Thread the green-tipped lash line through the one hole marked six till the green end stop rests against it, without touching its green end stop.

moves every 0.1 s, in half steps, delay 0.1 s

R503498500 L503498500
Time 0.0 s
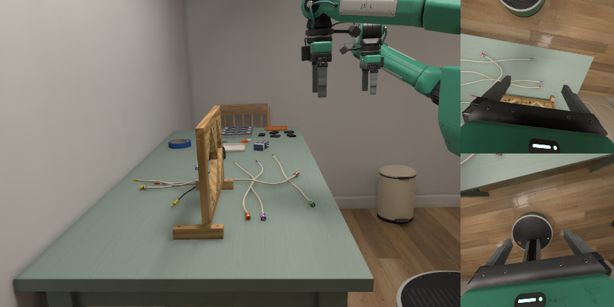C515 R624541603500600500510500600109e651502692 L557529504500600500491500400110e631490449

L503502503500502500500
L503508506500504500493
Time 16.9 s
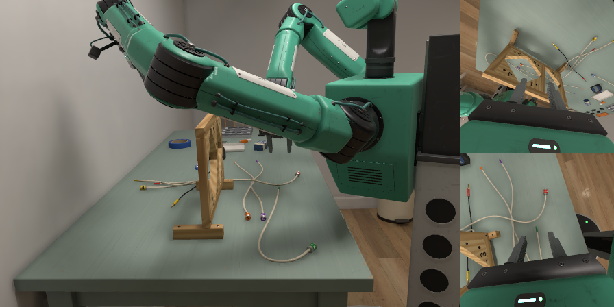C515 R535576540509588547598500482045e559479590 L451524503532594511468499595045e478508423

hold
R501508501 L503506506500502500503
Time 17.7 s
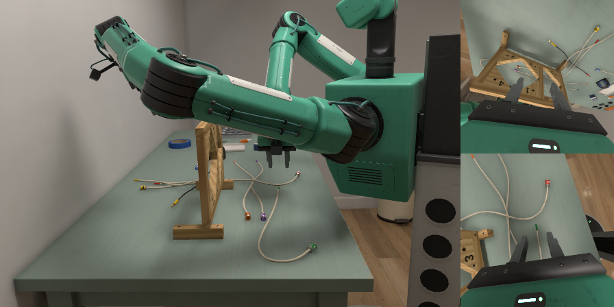C515 R533593541509588547598500482037e550487586 L449540510540591513483493598062e474515427

R501564499 L497558530511516491500
R503544500 L498540520510512493500
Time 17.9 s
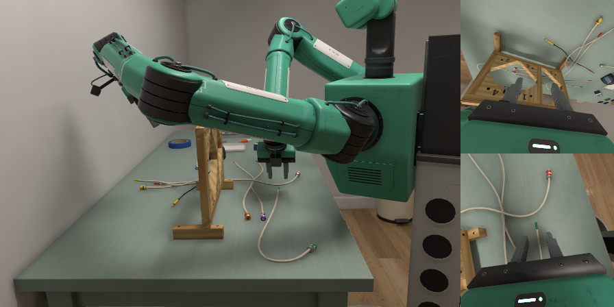C515 R533601541508588547598500482037e547491584 L448547514544589514489490599062e472518429

R503526500e483528503 L499524513505508494500
R503512500e489522509 L502508507
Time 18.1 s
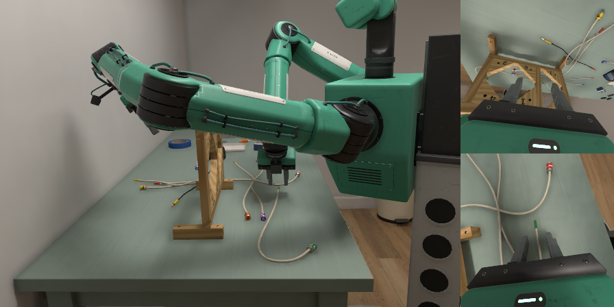C515 R533604540508588547598500482037e545494584 L447550515547587515491488599062e471520430

L504500504
hold
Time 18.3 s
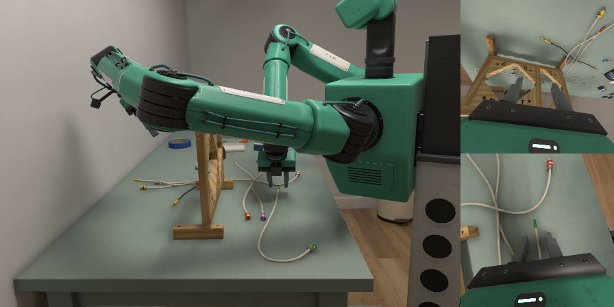C515 R533605541508588546598500482037e545495584 L447550515547587515492488599062e471520430

hold
R503498500500500500494 L503498500
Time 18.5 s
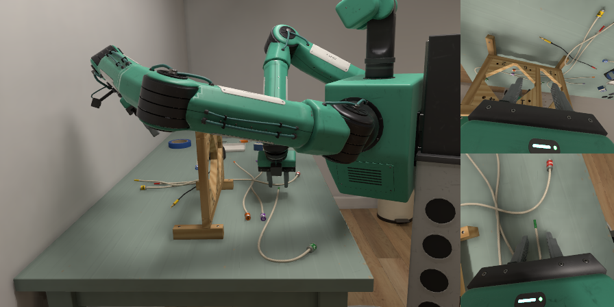C515 R533604540508588546598500482037e545495584 L448550515547587515492488599062e471520430

R500502500e493512507
R500508500500500500489e489522512
